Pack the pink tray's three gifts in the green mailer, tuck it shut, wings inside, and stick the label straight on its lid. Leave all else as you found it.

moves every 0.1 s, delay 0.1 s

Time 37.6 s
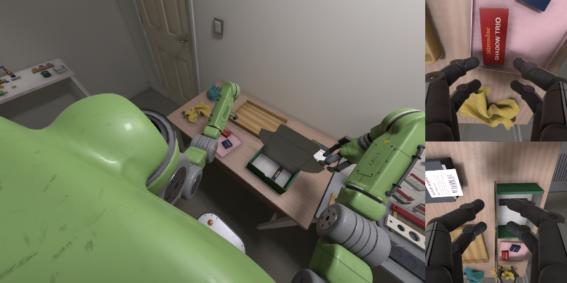C556 R617631314490599510430501428029t518477647i518522646m482522646r482478646e578599251 L511668398487598511435500424045t518530647i518469647m482470647r482530647e490620321

L500516499498499497500
L499524500497500496500
L499527500498500496500
L500525500499500498500
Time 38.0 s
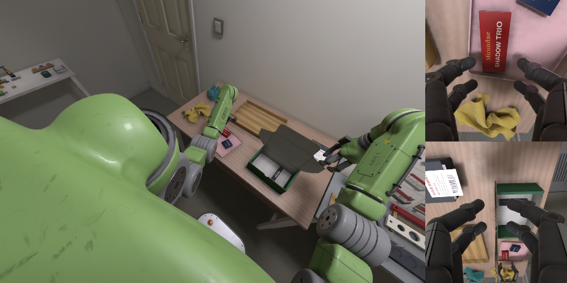C556 R617631314490599510430501428029t518477647i518522646m482522646r482478646e578599251 L511676398490599507435499424056t518536647i518464647m482464647r482536647e489622322

L500520499500500499500
L500516498
L500511498
hold
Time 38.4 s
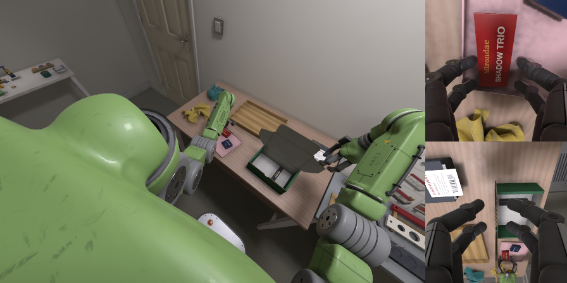C556 R617631314490599510430501428029t518477647i518522646m482522646r482478646e578599251 L511685398492599506435500424056t518536647i518464647m482464647r482536647e488624322

hold
hold
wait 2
Lt500497500i500503500m500503500r500497500
Lt500494500i500505500m500505500r500495500
